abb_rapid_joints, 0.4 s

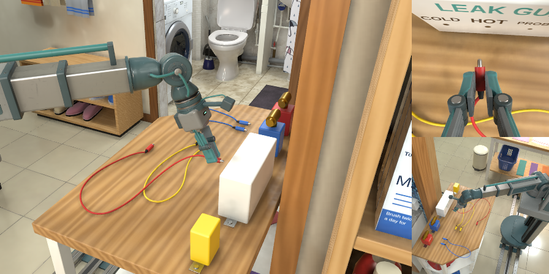R joints -38 93 82 106 -13 -73 35, 651 410 64, 41 4 -91, 9 -100 0, 11. Torso joints 603. Base. Camera 946 -308 575, -34 79 -51, 91 41 2
MoveAbsJ [-38.2,93.4,81.9,106.1,-13.3,-73.2,34.5], vmax, fine, tool0;
g_MoveTo 11.0;
Set_torso [603.3];
Set_base [0.0,0.0,0.0];

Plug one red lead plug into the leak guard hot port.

MoveAbsJ [-37.4,92.9,93.7,117.7,-14.8,-73.7,39.0], vmax, fine, tool0;
g_MoveTo 0.0;
